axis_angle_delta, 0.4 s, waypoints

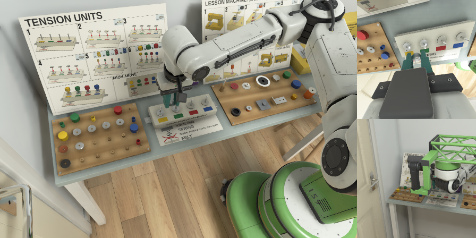R 533 -388 89, 0 0 -100, -100 -5 0, 24. Base. Camera 722 42 704, -26 -49 -83, -95 30 12

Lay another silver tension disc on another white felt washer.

position: -7.5 -1.3 -0.4; rotation: 0.11 0.89 -0.45 0.2; gripper: 1.8
base: 0.0 0.0 0.0
